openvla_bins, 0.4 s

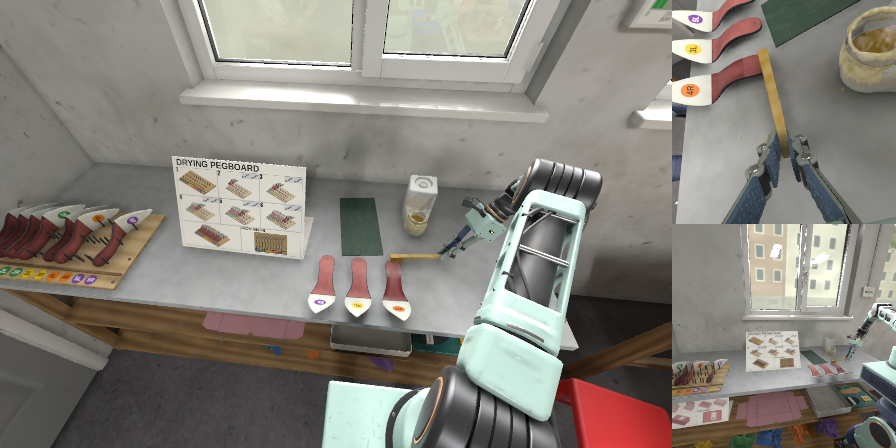R 349 96 876, -55 66 51, 4 -58 81, 13. Base. Head 6 49. Camera 762, 0 -66 -75

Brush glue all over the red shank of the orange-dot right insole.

113 153 90 137 128 128 17 128 128 128 128 128
